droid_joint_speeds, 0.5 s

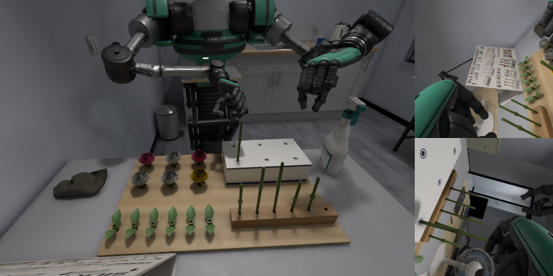R joints 69 27 -101 124 -13 -90 25, 440 4 1003, 79 -44 -43, 52 85 8, 15, tips 17 26 106, 18 67 107, 7 44 74, -10 40 66, -22 39 60. L joints 46 40 -23 90 89 -70 -61, 571 172 1090, 38 -24 -89, -17 93 -32, 10, tips 15 -29 124, 15 -65 125, 6 -43 74, -10 -40 66, -21 -39 59. Torso joints 331. Base. Camera 961 -97 1272, -84 6 -54, 9 100 -3

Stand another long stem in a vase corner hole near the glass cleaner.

[0.09, 0.51, 0.43, 0.31, 0.91, 0.43, -0.30, 0.84, 0.000, 0.000, 0.000, 0.000, 0.000, 0.000, 0.000, 0.000, 0.000, 0.000, 0.000, 0.000, 0.000, 0.000, 0.000, 0.15, -0.05, -0.22, 0.09, -0.57, 0.07, 0.96, 0.89, 0.000, 0.000, 0.000, 0.000, 0.000, 0.000, 0.000, 0.000, 0.000, 0.000, 0.000, 0.000, 0.000, 0.000, 0.000, 0.000, 0.000, 0.000, 0.000]
